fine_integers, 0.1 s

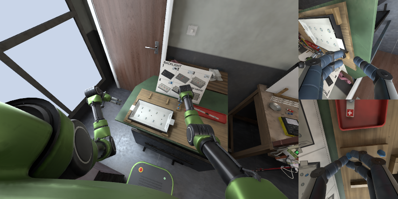R 729 -76 885, 0 0 -100, -100 9 0, 0, tips 0 -8 144, 12 13 148, -12 1 143. L 512 406 958, 29 -63 -72, 33 77 -54, 22, tips 0 20 145, 12 -19 147, -12 -19 147. Base. Camera 104 23 1710, 55 17 -82, 29 -96 0
72947,-7650,88520,21196,-23158,-7,0,0,-825,14409,1152,1275,14771,-1152,86,14295,51237,40569,95766,3142,25732,-8933,2195,0,2010,14520,1151,-1922,14651,-1151,-1869,14679,0,0,0

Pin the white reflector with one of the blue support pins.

72983,-7579,89816,21206,-23151,-21,4,0,261,13902,1152,-432,14070,-1152,-220,14138,51238,40567,95762,3141,25733,-8933,2162,0,1976,14508,1151,-1934,14646,-1151,-1857,14684,-18,1,0
